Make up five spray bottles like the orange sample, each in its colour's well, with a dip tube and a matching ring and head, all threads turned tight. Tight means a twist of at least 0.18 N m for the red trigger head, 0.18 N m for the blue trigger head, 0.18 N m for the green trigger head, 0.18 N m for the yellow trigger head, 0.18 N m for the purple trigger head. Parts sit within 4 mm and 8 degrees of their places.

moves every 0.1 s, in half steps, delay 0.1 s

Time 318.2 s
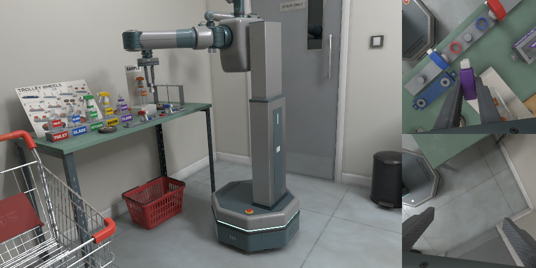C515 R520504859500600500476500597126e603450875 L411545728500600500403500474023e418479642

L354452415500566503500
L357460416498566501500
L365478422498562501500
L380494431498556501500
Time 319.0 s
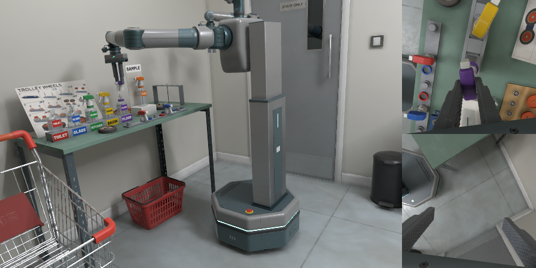C515 R520504859500600500476500597126e603450874 L373540707501600501405500531023e421479636

hold
hold
hold
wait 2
L504498502
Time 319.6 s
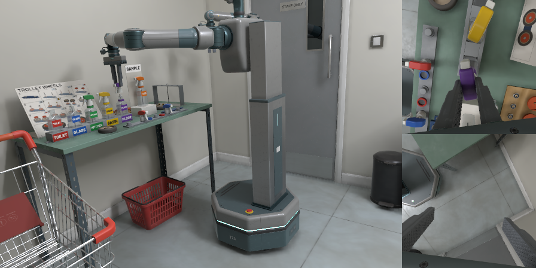C515 R520504859500600500476500597126e603450874 L372541706500600500405500532023e421479636

hold
hold
L504496502
hold
hold
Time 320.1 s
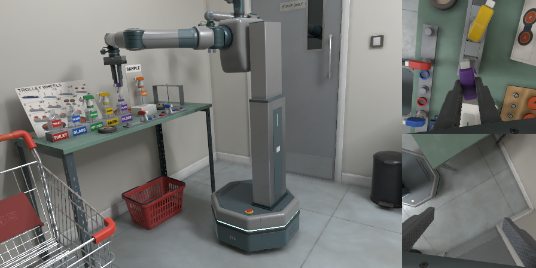C515 R520504859500600500476500597126e603450874 L373541707500600500405500532023e421479636

hold
L502510499
L503522500
L502530499
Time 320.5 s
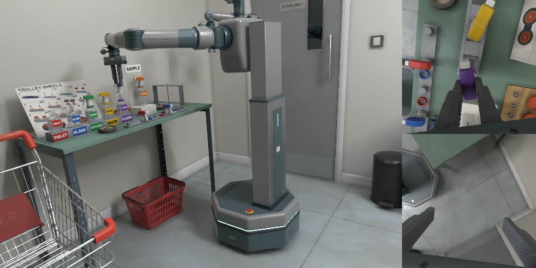C515 R520504859500600500476500597126e603450874 L373542707500600500405500532023e421480636

L502528499
L502524499
L503520500
L503518500
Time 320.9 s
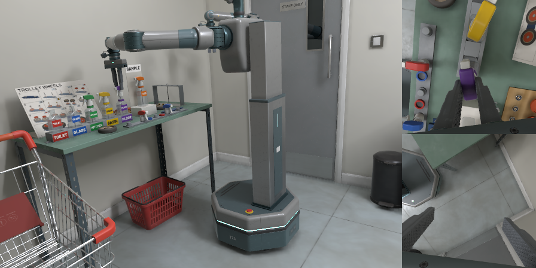C515 R520504859500600500476500597126e603450874 L373547707500600500405500532023e421481636

L503514500
hold
hold
L503502500
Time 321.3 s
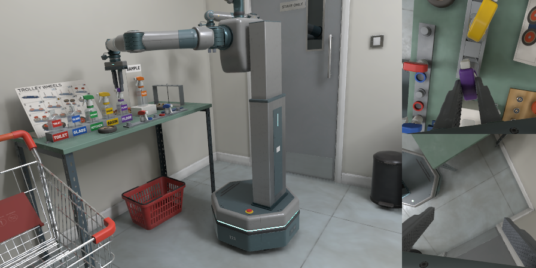C515 R520504859500600500476500597126e603450874 L373549707500600500405500532023e421482636

hold
hold
hold
L503500500500526500500e498492507
L503500500500556500500
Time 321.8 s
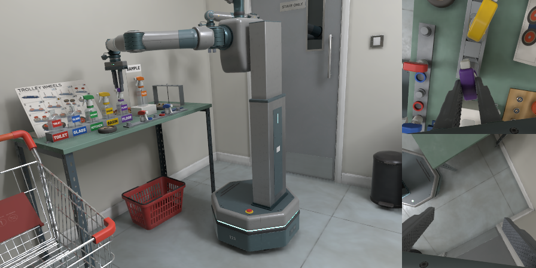C515 R520504859500600500476500597126e603450874 L373549707500600500405500533023e421482636

L503500500500594500500
L502500499500620500500
L502500499500638500500
L503500497500646500500
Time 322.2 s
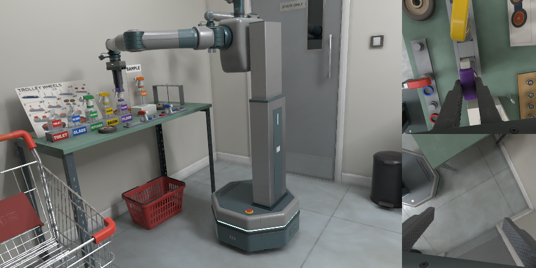C515 R520504859500600500476500597126e603450875 L373549707500600500426500567023e421481636

L504500499500650500500
L504500499500652500500e498498507
L503500500500652500500
L503500500500648500500
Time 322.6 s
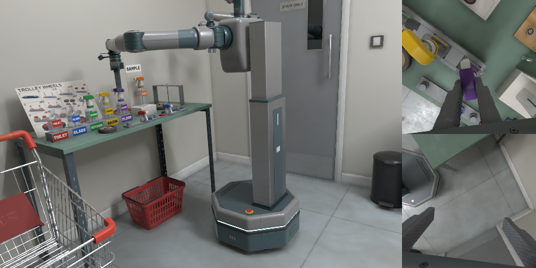C515 R520504859500600500476500597126e603450875 L373549707499600500509500600023e421481636

L503500500500630500500
L503500500500606500500
L503500500500568500500
L503500500500536500500
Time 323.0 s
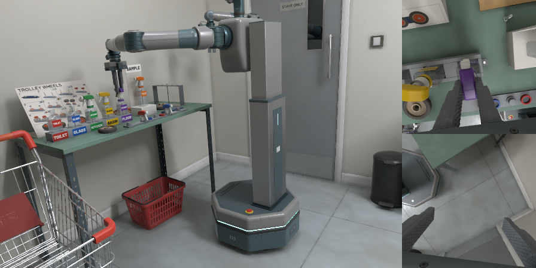C515 R520504859500600500476500597126e603450875 L373549707500600500570500571023e421482636

hold
hold
hold
hold
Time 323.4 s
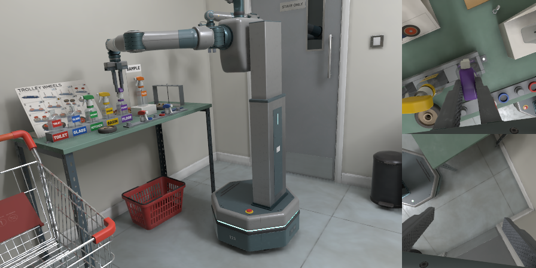C515 R520504859500600500476500597126e603450875 L373549707500600500577500563023e421482636

L503500500500500500529
hold
hold
hold
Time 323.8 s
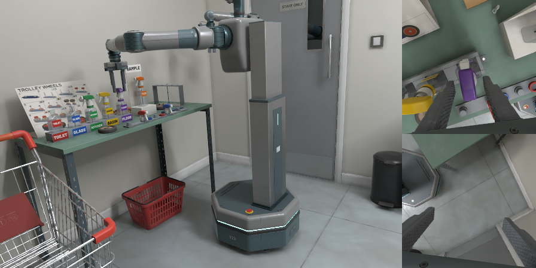C515 R520504859500600500476500597126e603450875 L373549707500600500578500563052e421482636

L503484497500494500500
L503464497500488500500
L502452499500468500500
L503454500500442500500e498480507
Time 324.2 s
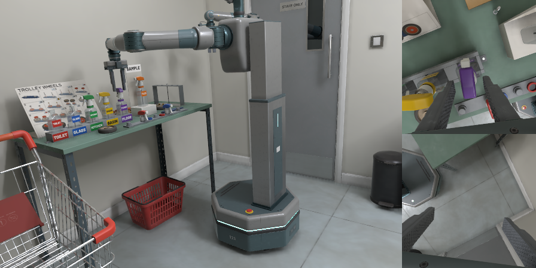C515 R520504859500600500476500597126e603450874 L373545707500600500573500568052e421481636

L503466500500412500500
L503480500500384500500
L502490499500366500500
L502496499500354500500
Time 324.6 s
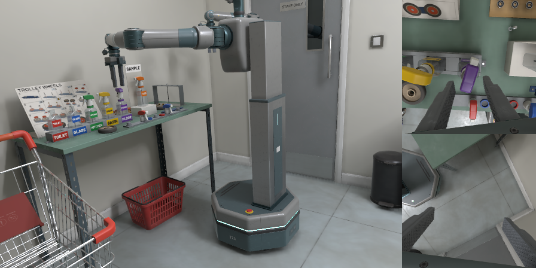C515 R520504859500600500476500597126e603450875 L373542707500600500535500594052e421479636

L502498499500348500500e500498503
L503498497500346500500
L503498500501344502500
L504498499501344502500
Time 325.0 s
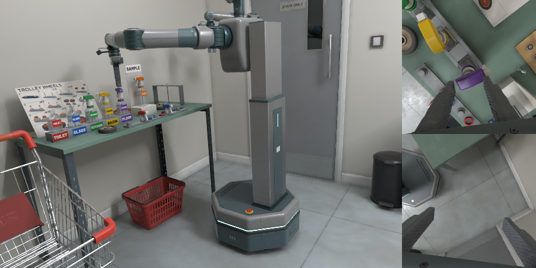C515 R520504859500600500476500597126e603450875 L373541707500600500454500589052e420479636

L503498500501344502500e500494503
L502498499502344499500
L502496499502344499500
L503496500500344500500
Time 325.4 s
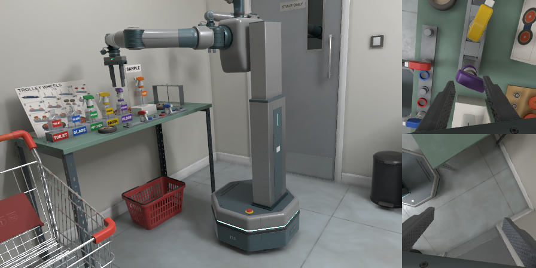C515 R520504859500600500476500597126e603450874 L373541707500600500401500512052e421478636

L503498500500344500500
L503498500500344500500
L502498499500344500500e498500504
L503498497500344500500
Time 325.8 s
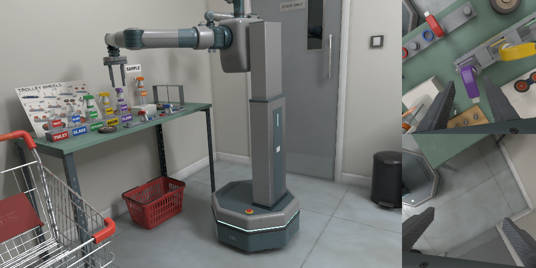C515 R520504859500600500476500597126e603450874 L373541707500600500426500433052e421479636

L502498499500344500500
L503498500500342500500e500498503
L503498500500342500500
L503498500500344500500
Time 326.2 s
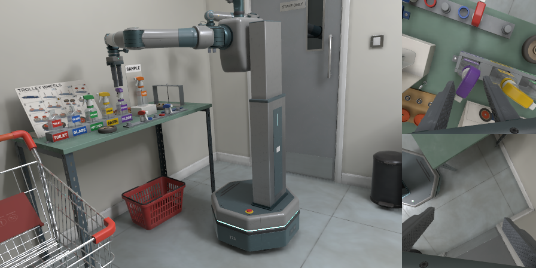C515 R520504859500600500476500597126e603449875 L373542707500600500493500400052e421479636

L503496500500344500500
L503498497500344500500e498498504
L503498497500344500500
L502498499500344500500
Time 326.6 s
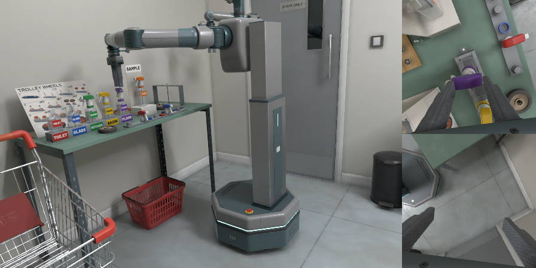C515 R520504859500600500476500597126e603450875 L373541707500600500578500438052e421478636

L503502500500352500500
L503510500500368500500e496498508
L503522500500394500500
L503540500500424500500
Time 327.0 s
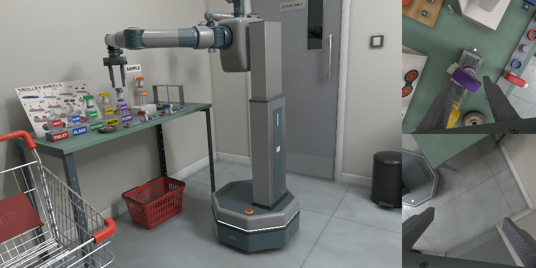C515 R520504859500600500476500597126e603450875 L373543707500600500600500508052e421478636

L502544499500454500500
L503534497
L502516499500490500460
L503504500500496500460
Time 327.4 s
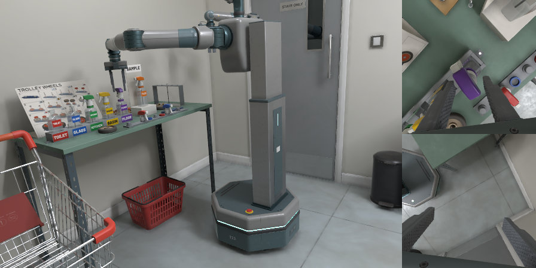C515 R520504859500600500476500597126e603450874 L373549707500600500596500528038e421480636

L503498500500500500463
L503498500
L503498500500512500500
L503498500500536500500
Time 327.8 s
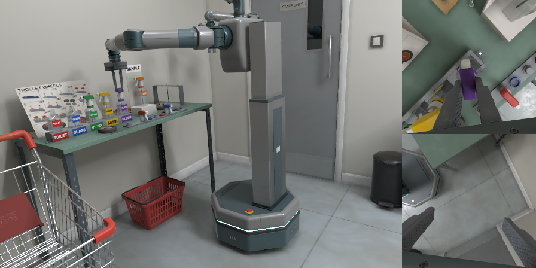C515 R520504859500600500476500597126e603450874 L373549707500600500596500528023e421480636

L503498500500568500500
L504500499500602500500
L504500499500628500500
L504500499500642500500e500496503
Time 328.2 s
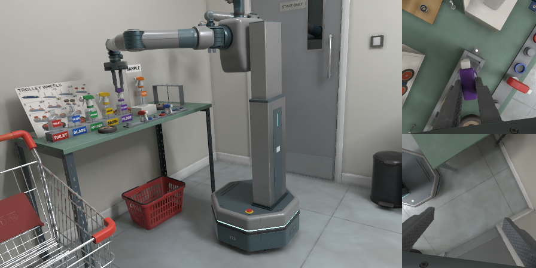C515 R520504859500600500476500597126e603450875 L373549707499600500598501480023e421481636

L502500499500648500500
L503500500500650500500
L503500500500650500500
L503500500500650500500
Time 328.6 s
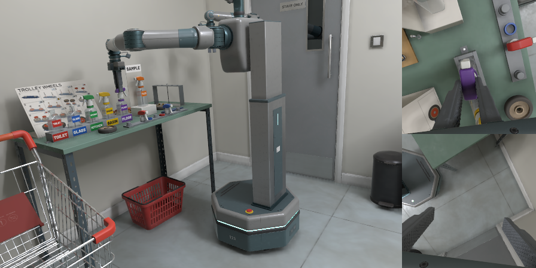C515 R520504859500600500476500597126e603450875 L373549707499600500553500415023e421480636

L503500500500652500500
L503500500500652500500
L503500500500652500500e496500508
L502500499500650500500
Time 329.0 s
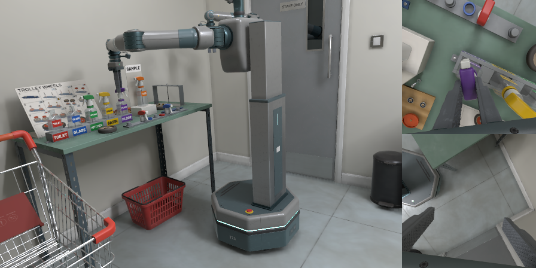C515 R520504859500600500476500597126e603450875 L373549707499600500472500404023e421481636

L502500499500650500500
L502500499500650500500
L503500500500652500500e498498507
L504500499500652500500
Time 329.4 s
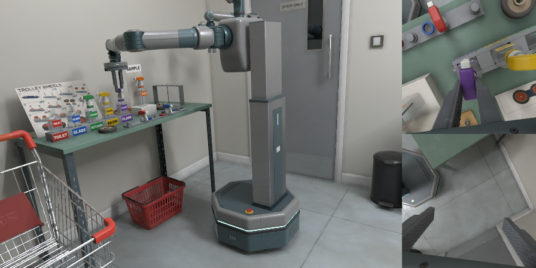C515 R520504859500600500476500597126e603450875 L373550707500600500410500456023e421481636

L504500499500652500500
L503500500500650500500
L503500500500650500500
L503500500499650498500
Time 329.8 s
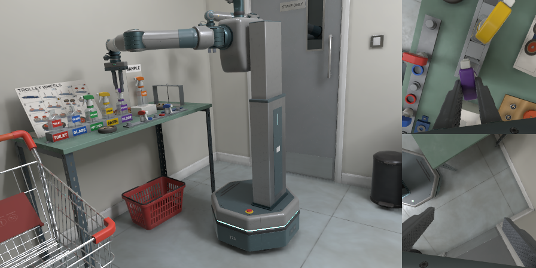C515 R520504859500600500476500597126e603450875 L373550707499600500404499527023e421481636

L503500500500652500500e498498507
L503500500500652500500
L504500499500652500500
L503500500500650500500
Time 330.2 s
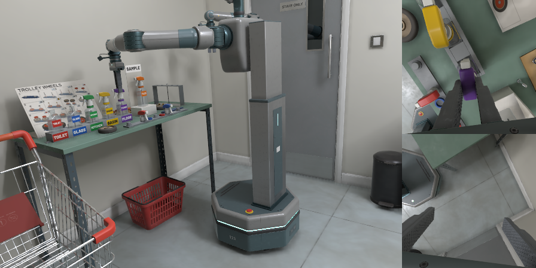C515 R520504859500600500476500597126e603450875 L373550707499600500465500594023e421481636

L502500499500650500500
L503500500500650500500e498498507
L503500500500642500500
L503498500500622500500
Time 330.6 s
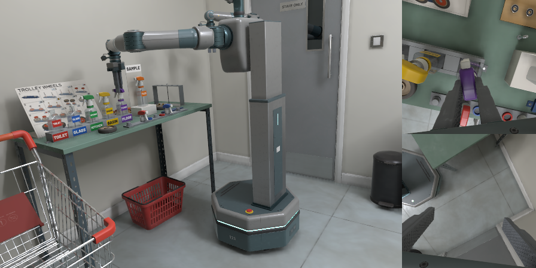C515 R520504859500600500476500597126e603450874 L373550707499600500545500589023e421481636

L503498500500592500500
L503498500500556500500
hold
hold
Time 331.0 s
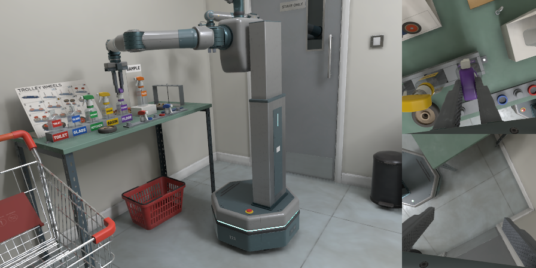C515 R520504859500600500476500597126e603450874 L373550707499600500575500566023e421481636

hold
hold
L503498500500500500529
hold
hold
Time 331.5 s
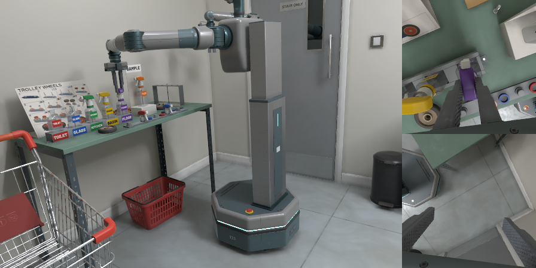C515 R520504859500600500476500597126e603450874 L373550707499600500577501564043e421481636

hold
L503496497
L503478497502492499500
L502458499502482499500
L502452499500458500500
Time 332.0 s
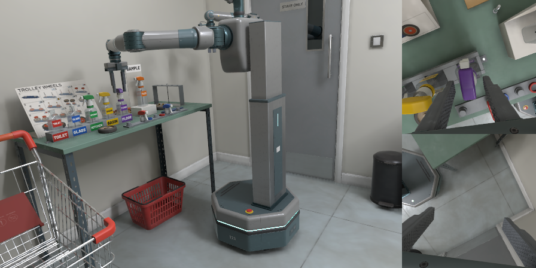C515 R520504859500600500476500597126e603450874 L373549707500600500576500565052e421481636

L503458500500432500500
L503472500500398500500
L503484500500372500500e498488507
L502492499500356500500
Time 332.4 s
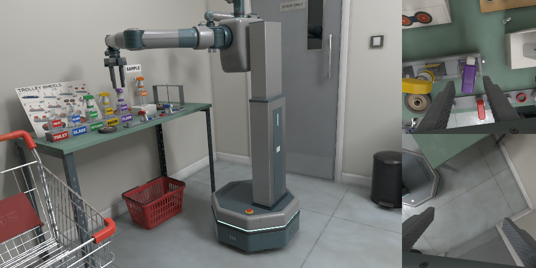C515 R520504859500600500476500597126e603450874 L373543707500600500552500585052e421479636

L502496499500348500500
L502498499500346500500
L503498500500344500500
L503498500500344500500
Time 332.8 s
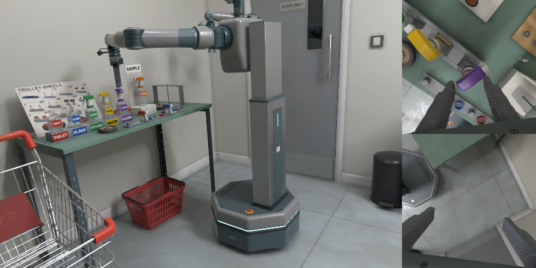C515 R520504859500600500476500597126e603450874 L373542707500600500474500597052e421478636

L503498500500344500500e500496503
L503498497501344502500
L503498497501344502500
L503498497501344502500
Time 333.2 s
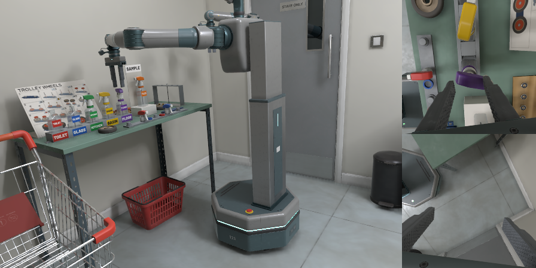C515 R520504859500600500476500597126e603450874 L373542707500600500406500533052e421478636

L503498500502344499500
L503498500502344499500e496496508
L503498500500344500500
L503496500500344500500
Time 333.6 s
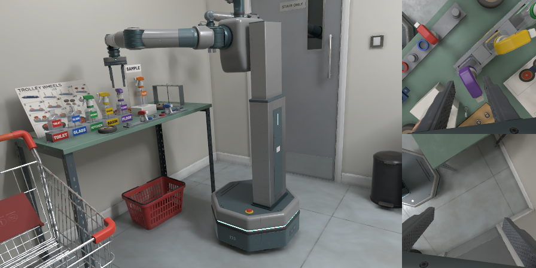C515 R520504859500600500476500597126e603450874 L373542707500600500409500459052e421478636

L502496499500344500500
L502498499500344500500
L502498499500344500500e500494503
L503498500500344500500
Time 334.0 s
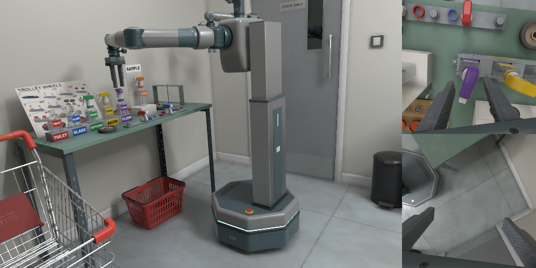C515 R520504859500600500476500597126e603450874 L373542707500600500471500404052e421478636

L503498500500344500500
L503498500500344500500
L502498499500344500500
L502498499500344500500
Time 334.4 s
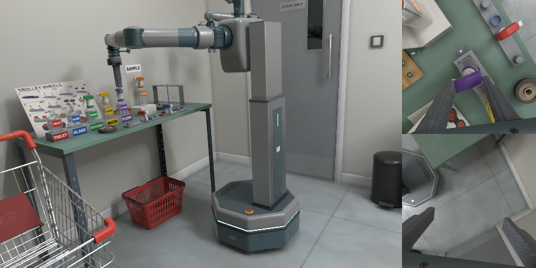C515 R520504859500600500476500597126e603450874 L373542707500600500563500422052e421478636

L502498499500346500500e496494508
L503504497500360500500
L503514500500378500500
L503532500500410500500
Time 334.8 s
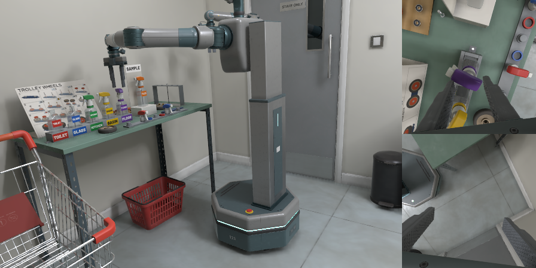C515 R520504859500600500476500597126e603450874 L373543707500600500600500493052e421477636

L503548500500440500500
L502542499500466500500
L503526497500484500460
L503508497500494500460
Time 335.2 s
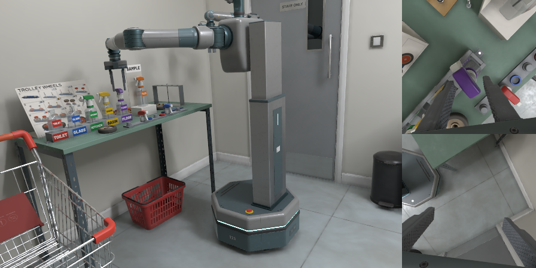C515 R520504859500600500476500597126e603450874 L373549707500600500597500526052e421479636

L504500499500500500460
L504498499500500500490
L503498500500504500490
L503498500500524500490
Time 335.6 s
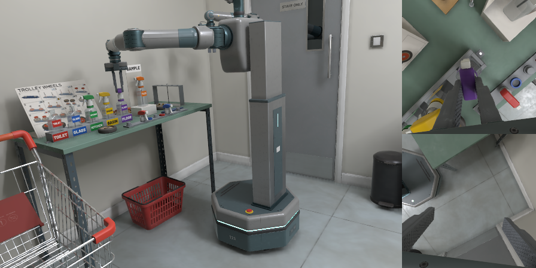C515 R520504859500600500476500597126e603450874 L373550707499600500596500528023e421480636

L503498500500550500500
L503498500500586500500
L503498500500616500500
L503498500500636500500e496500508
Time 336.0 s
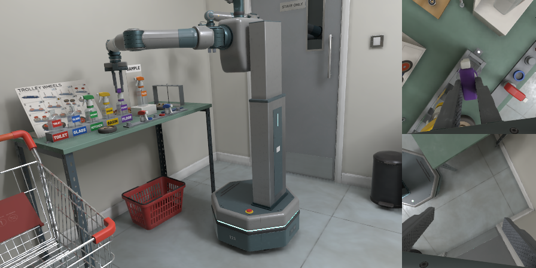C515 R520504859500600500476500597126e603450874 L373550707499600500600501498023e421480636

L503498500500646500500
L503498500500650500500
L503498500500650500500
L504498499500650500500e498500504
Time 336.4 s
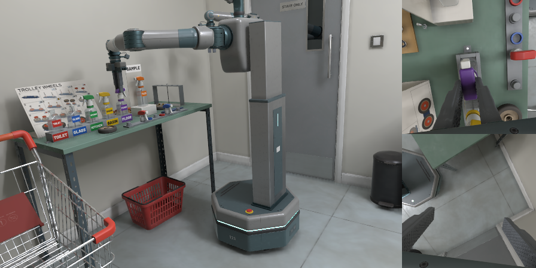C515 R520504859500600500476500597126e603450874 L373550707499600500576500435023e421480636

L504498499500650500500
L503500500500652500500
L503500500499652498500
L503500500499652498500
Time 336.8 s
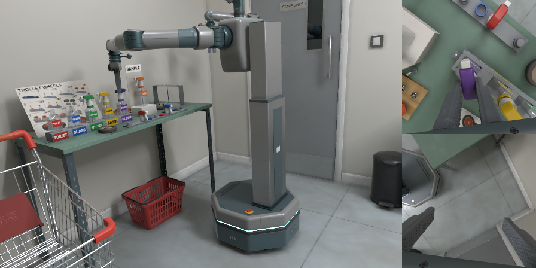C515 R520504859500600500476500597126e603450875 L373550707499600500503500400023e421480636

L503500500499650498500e498498507
L504498499500650500500
L504498499500650500500
L503498497500652500500
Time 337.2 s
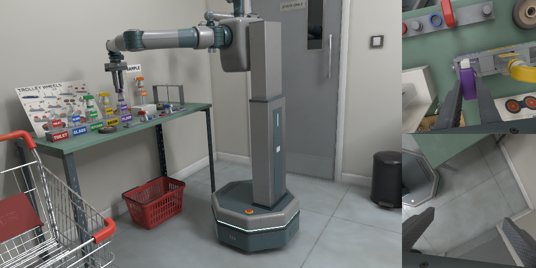C515 R520504859500600500476500597126e603449875 L373550707499600500421499438023e421480636

L502500499499652498500
L502500499499652498500e498498510
L503498500499650498500
L503498500500650500500
